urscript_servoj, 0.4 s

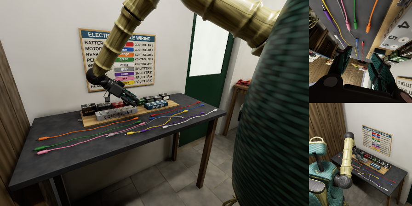R joints 123 -12 12 85 -34 -84 -22, 721 -146 128, -42 -66 -62, 85 -53 -2, 56. Torso joints 655. Base. Camera 194 378 408, 54 -75 -37, -80 -59 3
servoj([2.1449, -0.2016, 0.2168, 1.4749, -0.5972, -1.4713, -0.3908])
rq_move(127)
set_torso([0.655])
set_base([0.000, 0.000, 0.0000])

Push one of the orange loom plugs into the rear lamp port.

servoj([1.9993, -0.2373, 0.2181, 1.3882, -0.7855, -1.6554, -0.3720])
rq_move(128)
